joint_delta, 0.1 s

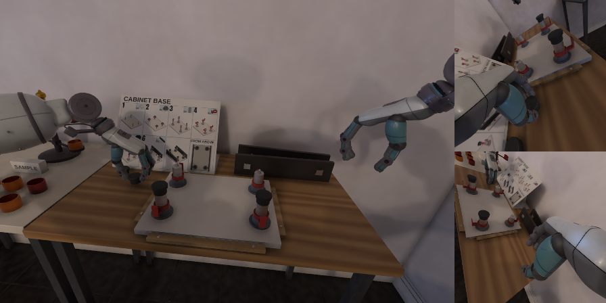R joints 125 52 -71 83 104 -75 -27, 845 -277 217, 0 1 -100, 53 85 1, 52, tips 21 22 153, 34 94 155, 9 94 155. L joints 100 71 -61 99 105 -66 -39, 725 390 49, 0 0 -100, -50 87 0, 35, tips 21 -30 153, 34 -86 155, 9 -85 154. Torso joints 290. Camera 282 -114 436, 85 32 -43, 38 -93 5

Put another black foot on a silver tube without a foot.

R501500500499500499500501t500500500 L556486492501503464535485t503477495i498514496m500510497 T499
